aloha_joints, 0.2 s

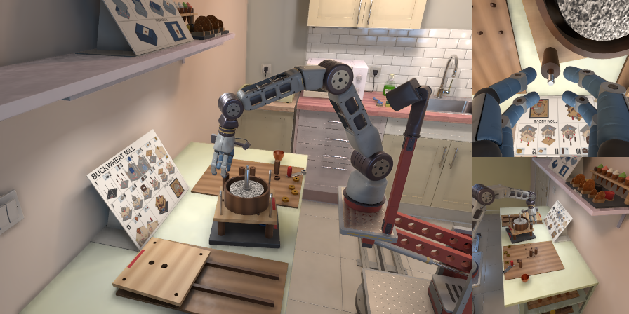R joints -29 28 81 -4 65 -60, 867 286 183, 14 -1 -99, 0 100 -1, 33, tips 18 -25 147, 18 25 147, -18 24 146, -18 -24 146. Torso joints 338. Base. Camera 554 1312 746, 22 -88 -43, -97 -25 1
[-0.498, 0.482, 1.418, -0.077, 1.126, -1.040, 0.26, 0.018, -0.025, 0.147, 0.018, 0.025, 0.147, -0.018, 0.024, 0.146, -0.018, -0.024, 0.146, 0.338, 0.000, 0.000, 0.000]

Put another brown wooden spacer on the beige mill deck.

[-0.488, 0.450, 1.339, -0.072, 1.244, -0.956, 0.27, 0.018, -0.026, 0.147, 0.018, 0.024, 0.146, -0.018, 0.025, 0.147, -0.018, -0.025, 0.147, 0.338, 0.000, 0.000, 0.000]
